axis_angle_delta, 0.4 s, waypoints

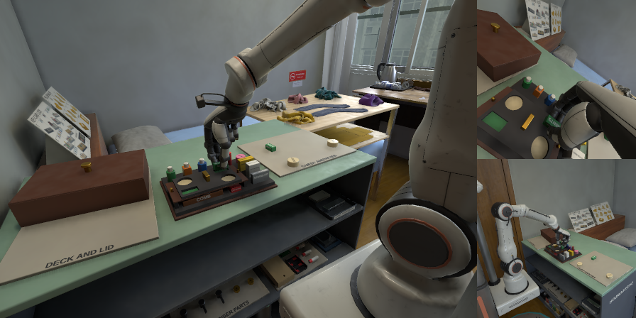R 561 140 85, -7 4 -100, 100 7 -7, 17, tips 22 47 176, 33 86 178, 9 84 178, -14 61 79, -31 59 72. Base. Camera -72 372 419, 81 -38 -44, -44 -90 -5

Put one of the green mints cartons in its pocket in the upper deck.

position: 0.5 -0.1 -0.6; rotation: -0.95 -0.09 0.30 2.5; gripper: 0.2; thumb: -0.1 1.0 -0.2; index: -0.1 -0.4 -0.1; middle: 0.0 -0.7 -0.3; ring: 0.0 0.0 0.0; little: 0.1 -0.1 0.1
base: 0.0 0.0 0.0
